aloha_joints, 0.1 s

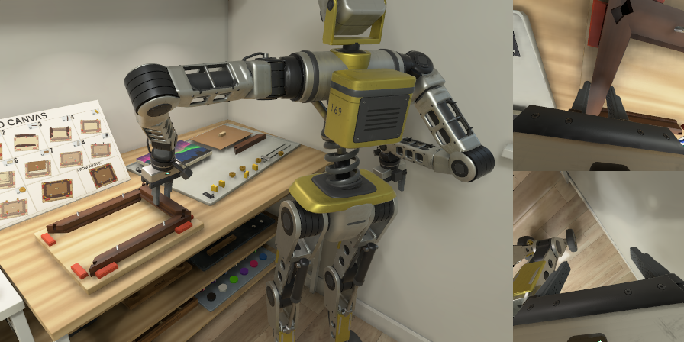R joints -52 12 5 135 0 -85 0, 113 -307 -16, -1 -20 -98, 11 -97 20, 110. L joints 77 114 -122 121 58 -44 50, 195 487 59, 16 10 -98, -48 88 1, 30. Torso joints 486. Base. Camera -756 550 637, 83 -32 -46, -34 -94 4
[1.349, 1.986, -2.128, 2.120, 1.007, -0.763, 0.875, 0.27, -0.908, 0.205, 0.090, 2.352, -0.003, -1.478, -0.003, 1.00, 0.486, 0.000, 0.000, 0.000]

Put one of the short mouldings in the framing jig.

[1.347, 1.975, -2.146, 2.106, 0.994, -0.744, 0.887, 0.00, -0.908, 0.205, 0.090, 2.352, -0.003, -1.479, -0.003, 1.00, 0.485, 0.000, 0.000, 0.000]
